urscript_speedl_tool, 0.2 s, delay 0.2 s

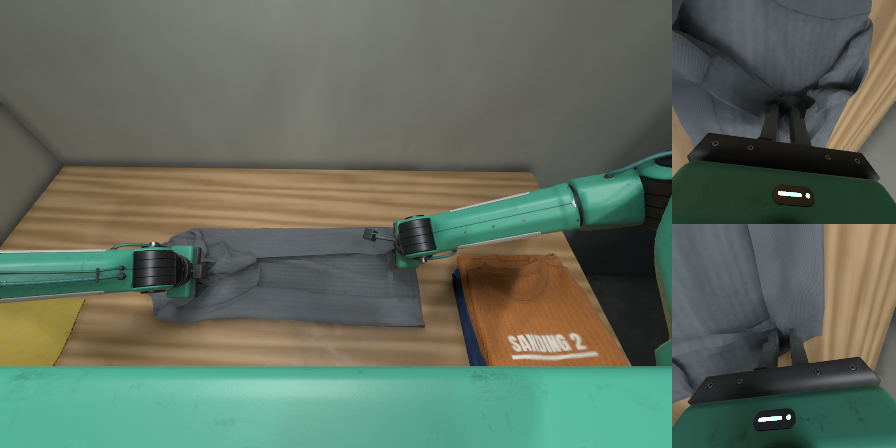R 165 684 404, 0 91 41, 0 -41 91, 17. L -334 680 332, 1 91 41, 0 -41 91, 17. Base. Head 0 54. Camera 1510, 0 81 58, 100 0 0

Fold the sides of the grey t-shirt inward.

speedl(in_tool([-0.004, -0.032, -0.003, 0.37, 0.00, 0.00]), a=5) # right
rq_move(216) # right
speedl(in_tool([0.002, -0.026, -0.007, 0.32, 0.00, 0.00]), a=5) # left
rq_move(216) # left
set_base([0.000, 0.000, 0.00])
set_head([0.00, 0.00])
